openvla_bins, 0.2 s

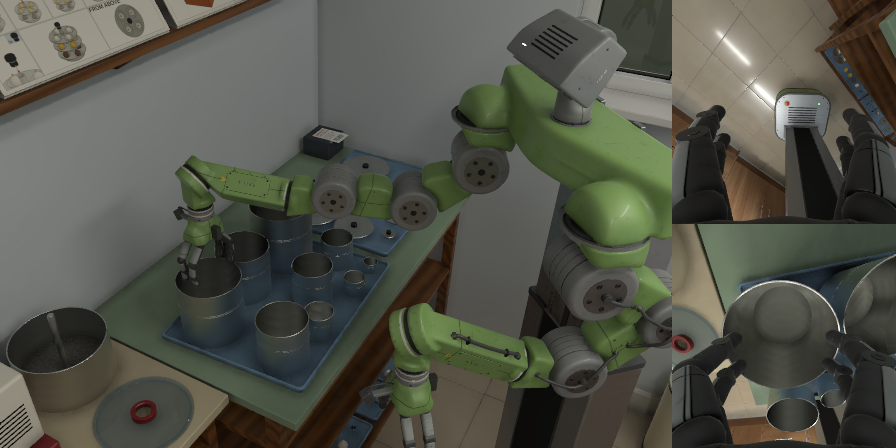R -310 103 1586, -1 83 56, 57 -45 68, 94, tips 18 -55 147, 18 55 146, -18 55 146, -18 -55 146. L 127 381 1204, -1 83 56, -27 -54 80, 126, tips 18 74 147, 18 -74 147, -18 -74 147, -18 74 147. Base. Camera 1177, 1 -83 -56

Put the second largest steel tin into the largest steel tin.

128 135 130 128 128 128 190 128 128 128 128 128 128 128 128 128 128 128 128 128 128 128 128 128 128 255 128 128 128 128 128 128 128 128 128 128 128 128 128 128 128
